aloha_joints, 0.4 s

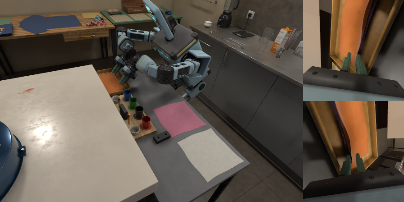R joints 131 35 -96 121 50 -84 0, 567 -112 841, 67 0 -74, 74 1 67, 16. L joints 136 23 -101 115 53 -83 8, 568 51 841, 67 1 -74, -74 0 -67, 16. Torso joints 263. Base. Camera 936 1087 1604, -40 -65 -65, -88 47 7
[2.373, 0.393, -1.769, 2.002, 0.928, -1.451, 0.134, 0.14, 2.286, 0.602, -1.681, 2.115, 0.868, -1.461, 0.006, 0.14, 0.263, 0.000, 0.000, 0.000]

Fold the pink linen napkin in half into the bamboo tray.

[2.413, 0.408, -1.724, 2.061, 1.002, -1.499, 0.143, 0.19, 2.343, 0.610, -1.655, 2.174, 0.957, -1.501, 0.020, 0.19, 0.263, 0.000, 0.000, 0.000]
